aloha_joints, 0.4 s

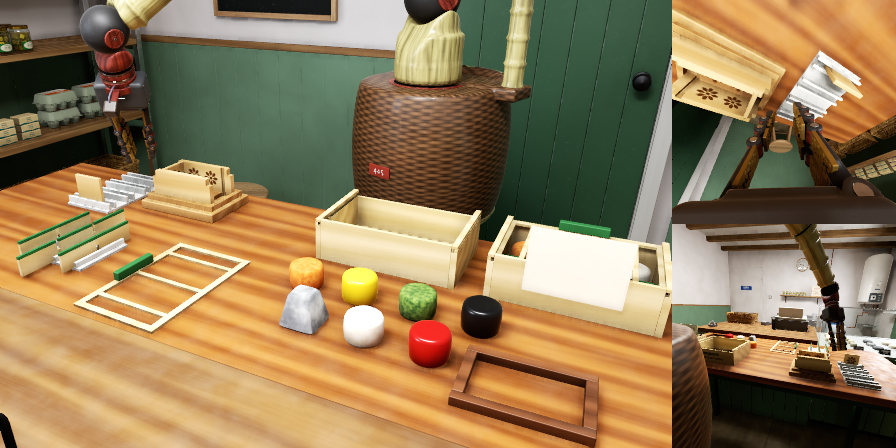R joints 19 32 52 42 -25 66 125, 628 -312 124, -28 -31 -91, 75 -66 -1, 30. Torso joints 352. Base. Camera 1177 797 472, -66 -63 -41, -69 72 0
[0.326, 0.565, 0.910, 0.727, -0.428, 1.146, 2.178, 0.23, 0.352, 0.000, 0.000, 0.000]

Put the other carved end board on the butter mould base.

[0.327, 0.565, 0.906, 0.736, -0.500, 1.030, 1.927, 0.23, 0.352, 0.000, 0.000, 0.000]
